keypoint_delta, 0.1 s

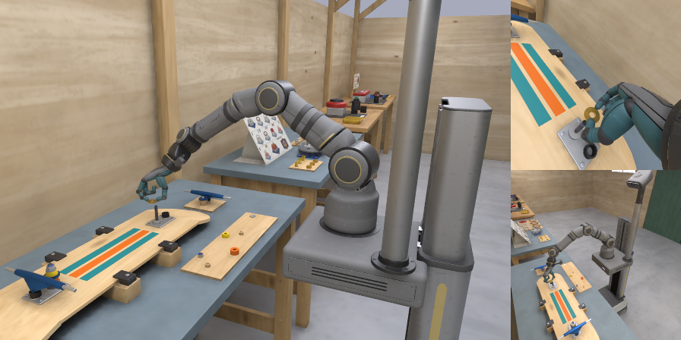R -304 436 1106, -2 97 -26, -100 0 7, 13, tips 14 21 91, 14 56 92, 5 37 57. Base. Camera 559, 0 29 96, 100 -1 0

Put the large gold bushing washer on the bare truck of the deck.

R506504498496500501505500501t500501499i500496498m500500500 B500500500
